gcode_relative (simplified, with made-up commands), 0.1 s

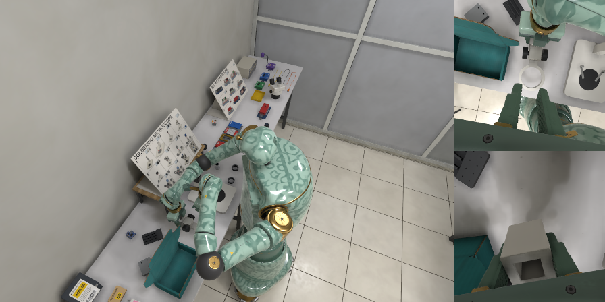R 470 -6 100, -11 6 -99, -42 -91 -1, 46. L 359 71 355, 26 -15 -95, -51 -86 -1, 22. Base. Camera 326 720 1443, -9 -66 -75, -99 12 1

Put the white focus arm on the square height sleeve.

T1 G91 G1 X-8.3 Y-7.1 Z13.2 A0.0 B0.0 C-0.2 S35.7
